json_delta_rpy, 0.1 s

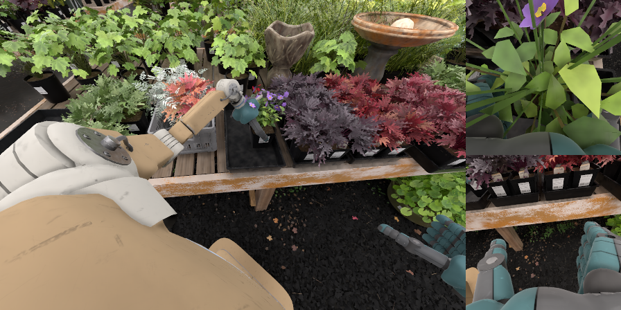R 581 -322 684, 62 61 -48, 65 -75 -11, 156, tips 0 -96 181, 43 93 184, 14 93 184, -14 93 184, -43 93 184. L 665 336 711, 45 -38 -81, -64 -77 0, 129, tips 0 79 180, 43 -75 184, 14 -75 184, -14 -75 184, -43 -75 184. Camera 110 49 1231, 48 41 -78, 64 -77 0

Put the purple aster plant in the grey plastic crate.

{"left": {"position": {"x": 0.2, "y": -0.1, "z": -1.8}, "rotation": {"roll": 0.2, "pitch": 0.2, "yaw": 0.0}, "grip": 0.70, "thumb": {"thumb_x": 0.0, "thumb_y": -3.7, "thumb_z": 0.1}, "index": {"index_x": 0.0, "index_y": 4.2, "index_z": 0.0}, "middle": {"middle_x": 0.0, "middle_y": 4.2, "middle_z": 0.0}, "ring": {"ring_x": 0.0, "ring_y": -2.3, "ring_z": 0.0}, "little": {"little_x": 0.0, "little_y": 4.2, "little_z": 0.0}}}
